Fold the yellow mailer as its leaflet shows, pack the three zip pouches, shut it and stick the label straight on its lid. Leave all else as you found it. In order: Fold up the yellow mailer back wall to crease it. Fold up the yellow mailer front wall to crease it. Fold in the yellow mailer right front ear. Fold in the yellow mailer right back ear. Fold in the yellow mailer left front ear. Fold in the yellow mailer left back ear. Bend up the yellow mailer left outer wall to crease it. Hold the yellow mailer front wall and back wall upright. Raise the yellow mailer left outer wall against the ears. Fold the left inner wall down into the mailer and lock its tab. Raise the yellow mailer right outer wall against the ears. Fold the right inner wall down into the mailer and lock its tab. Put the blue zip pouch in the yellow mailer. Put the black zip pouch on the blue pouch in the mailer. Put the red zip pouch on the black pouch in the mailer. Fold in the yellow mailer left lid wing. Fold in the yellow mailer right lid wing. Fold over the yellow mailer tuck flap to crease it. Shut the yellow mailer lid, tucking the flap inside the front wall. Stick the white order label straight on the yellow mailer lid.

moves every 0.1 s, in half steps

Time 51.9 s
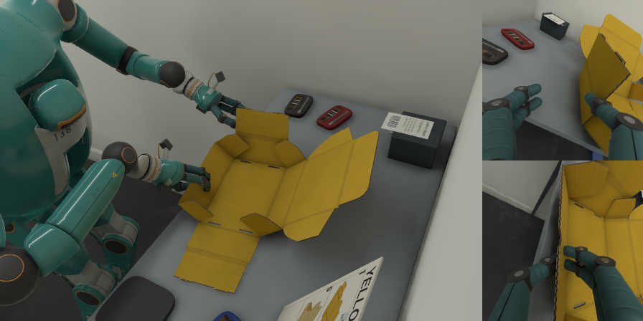C542 R465680432561571534579442479000t500493643i512507645m488507645e398639344 L490671479578547459476462411066t500543646i512460647m488461647e396660558

L513486455472510522500t500499500i500503500m500502500e540492490
L520486445472510522500t500493499i500505500m500505500
L527488436470510520500t500484498i500511499m500511499
L530486428470510520500t500476495i500518497m500518497
L532486429471508519500t500476494i500519496m500520496
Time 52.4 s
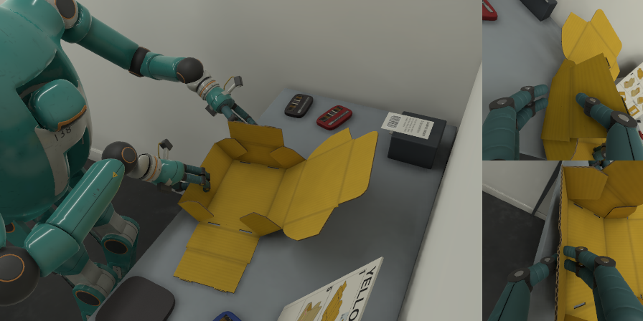C542 R465681432561572534579442479000t500493643i512507645m488507645e398639344 L497667462565547440479435427034t500524643i512473645m488474645e408659552

L534494443477506515500t500490497i500509498m500509498e545492466
L536504467483504513500t500506502i500497501m500497501
L545488506491502509500t500521505i500485503m500484503
L552468541t500515505i500492503m500491503
L550466567506500499500t500518503i500490501m500489501
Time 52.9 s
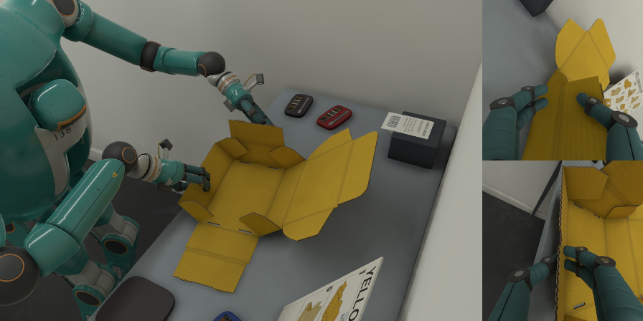C542 R465680432561572534579442479000t500493643i512508645m488507645e398639344 L508663462559546434483427434045t500531645i512470646m488470646e419653549

L538482580511500498500t500512502
L528502587515500496500t500511501i500495500e499460552
L519522589516498495500t500504500m500498500e488468551
L513538587515498496500t500497499
L511540583512500497500t500495499
